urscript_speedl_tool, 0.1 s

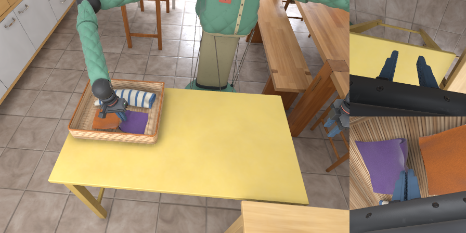R -247 902 669, 27 96 -3, -96 27 9, 3. L 620 739 497, 0 100 0, -11 0 -99, 37. Base. Camera 943, 1 80 60, 100 -1 0

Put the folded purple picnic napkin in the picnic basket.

speedl(in_tool([-0.001, -0.005, 0.002, 0.00, 0.00, 0.00]), a=5) # right
rq_move(255) # right
speedl(in_tool([0.000, 0.000, 0.000, 0.00, 0.00, 0.00]), a=5) # left
rq_move(170) # left
set_base([0.000, 0.000, 0.00])
